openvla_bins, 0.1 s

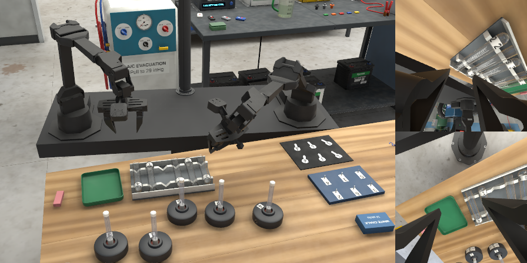R -230 -5 1281, 0 83 56, 100 -4 5, 66. L 58 55 1300, -42 55 72, -73 27 -63, 37. Camera 1713, 1 -84 -55

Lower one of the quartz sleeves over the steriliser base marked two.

128 128 128 128 128 128 255 128 135 125 116 137 152 143
